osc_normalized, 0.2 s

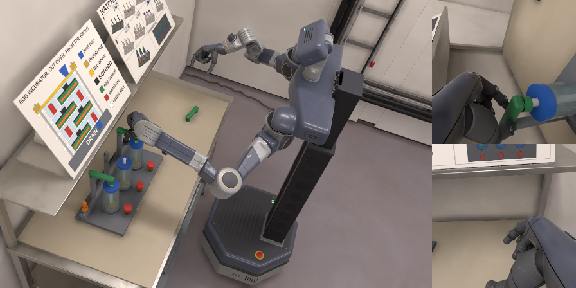R 472 -80 1113, 18 62 -77, 96 -27 1, 42, tips 15 7 125, 15 87 125, 6 43 74, -10 40 66, -22 39 59. L 613 342 1063, 64 -1 -77, 0 100 -2, 7, tips 15 -31 124, 20 -61 126, 6 -44 70, -10 -41 62, -21 -39 56. Base. Camera 183 1396 2344, 6 -66 -75, -94 -28 17

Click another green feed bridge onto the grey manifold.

[0.000, 0.000, 0.000, 0.000, 0.000, 0.000, 0.12, 0.000, 0.000, 0.000, 0.000, 0.000, 0.000, 0.000, 0.000, 0.000, 0.000, 0.000, 0.000, 0.000, 0.000, 0.000, 0.003, 0.002, -0.027, -0.022, -0.004, 0.017, 1.00, 0.000, 0.000, 0.000, 0.000, 0.000, 0.000, 0.000, -0.001, 0.001, 0.003, 0.011, 0.002, 0.000, 0.000, 0.000, 0.000, 0.000, 0.000]
